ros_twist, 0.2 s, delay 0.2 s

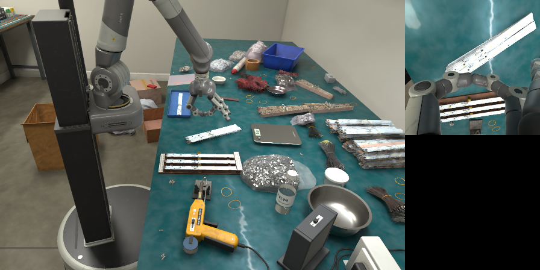R 434 -41 114, 8 -3 -100, 90 -43 9, 0, tips 0 -12 158, 30 111 168, 0 8 160, -30 111 168. Base. Camera 40 -1093 727, 30 79 -54, 95 -32 5

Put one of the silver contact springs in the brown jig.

twist: {linear: {x: -0.093, y: -0.255, z: -0.004}, angular: {x: 0.00, y: 0.00, z: 0.27}}
gripper: {position: 0.000}
thumb: {thumb_x: 0.000, thumb_y: 0.000, thumb_z: 0.000}
index: {index_x: 0.000, index_y: 0.000, index_z: 0.000}
middle: {middle_x: 0.000, middle_y: 0.000, middle_z: 0.000}
ring: {ring_x: 0.000, ring_y: 0.000, ring_z: 0.000}
cmd_vel: {linear: {x: 0.000, y: 0.000}, angular: {z: 0.00}}
